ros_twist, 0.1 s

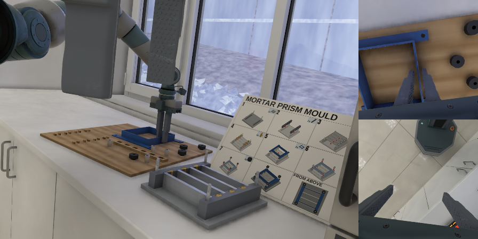R 496 -163 347, 0 0 -100, 0 100 0, 128. L 277 837 32, 0 0 -100, 91 -42 0, 20. Base. Camera 575 -384 361, -19 96 -19, 97 21 13

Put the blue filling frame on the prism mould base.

right_twist: {linear: {x: 0.000, y: 0.000, z: 0.000}, angular: {x: 0.00, y: 0.00, z: 0.00}}
right_gripper: {position: 0.128}
left_twist: {linear: {x: 0.000, y: 0.000, z: 0.000}, angular: {x: -0.04, y: 0.01, z: 0.00}}
left_gripper: {position: 0.000}
cmd_vel: {linear: {x: 0.000, y: 0.000}, angular: {z: 0.00}}
